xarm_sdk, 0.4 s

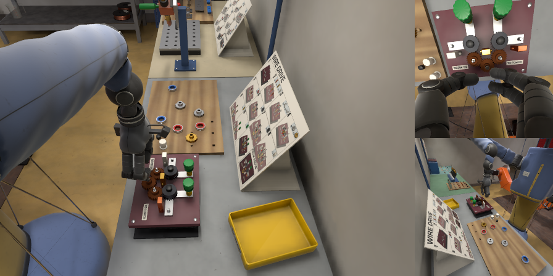R 565 -209 126, 0 1 -100, -41 -91 -1, 19, tips 0 -21 159, 15 20 160, -15 20 160. Base. Camera 589 -726 730, 21 67 -71, 96 -29 1
arm.set_servo_cartesian([565.4, -209.5, 126.1, -179.5, -0.1, -24.0])
arm.set_gripper_position(105)
arm.move_thumb(0.0, -21.4, 158.7)
arm.move_index(15.2, 20.0, 160.5)
arm.move_middle(-15.2, 20.0, 160.2)
base.move(0.0, 0.0, 0.0)

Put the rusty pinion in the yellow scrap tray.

arm.set_servo_cartesian([560.8, -214.9, 112.2, -180.1, 0.2, -26.5])
arm.set_gripper_position(106)
arm.move_thumb(0.0, -21.7, 158.9)
arm.move_index(15.2, 20.0, 160.8)
arm.move_middle(-15.2, 19.9, 160.6)
